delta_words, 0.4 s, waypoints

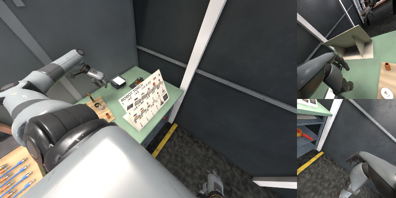R 307 710 -16, 0 100 1, 64 -1 77, 96, tips 17 -13 122, 29 106 123, 6 107 125, -18 107 121. L -346 521 539, 2 100 2, -100 2 -1, 20, tips 17 -21 123, 26 -72 124, 6 -44 75, -13 -41 66. Base. Head 40 52. Camera 1544, 0 78 62, 100 0 0

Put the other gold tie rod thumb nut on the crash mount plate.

R away 1 tipnear 1t500500500i500500500m500500500r500500500 L left 94 up 10 near 16 ccw 35 close 1t500500500i501500500m500500500r500500500 B500500500
